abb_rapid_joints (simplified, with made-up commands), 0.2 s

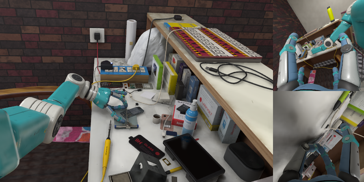R joints 57 9 34 31 101 79 -75, 587 -530 28, -2 -89 -45, -23 -43 87, 0, tips 0 -4 120, 75 0 122, 0 7 122, -78 0 120. L joints 37 45 -15 136 -82 46 -86, 336 63 346, 8 -99 -7, -95 -10 31, 126, tips 0 73 123, 73 0 123, 0 -73 123, -73 0 123. Torso joints 382. Camera -131 -443 528, 85 -16 -51, -14 -99 7
T_ROB_R: MoveAbsJ [57.1,8.6,34.0,31.2,100.8,78.6,-75.4], v10, fine, tool0;
T_ROB_R: g_MoveTo 0.0;
T_ROB_R: Set_thumb [0.0,-3.8,120.4];
T_ROB_R: Set_index [75.4,0.0,121.7];
T_ROB_R: Set_middle [0.0,6.6,122.2];
T_ROB_R: Set_ring [-78.4,0.0,119.6];
T_ROB_L: MoveAbsJ [36.9,45.3,-15.1,136.2,-81.6,45.9,-86.1], v10, fine, tool0;
T_ROB_L: g_MoveTo 126.1;
T_ROB_L: Set_thumb [0.0,72.7,123.1];
T_ROB_L: Set_index [72.8,0.0,123.1];
T_ROB_L: Set_middle [0.0,-72.8,123.1];
T_ROB_L: Set_ring [-72.8,0.0,123.1];
Set_torso [382.2];

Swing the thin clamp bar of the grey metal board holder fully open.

T_ROB_R: MoveAbsJ [54.9,8.3,32.7,30.4,100.0,75.2,-65.6], v80, fine, tool0;
T_ROB_R: Set_thumb [0.0,17.7,102.6];
T_ROB_R: Set_index [75.1,0.0,121.8];
T_ROB_R: Set_middle [0.0,-25.7,89.0];
T_ROB_R: Set_ring [-76.3,0.0,121.0];
T_ROB_L: MoveAbsJ [37.6,45.1,-15.6,135.7,-82.0,46.0,-85.7], v20, fine, tool0;
Set_torso [381.2];
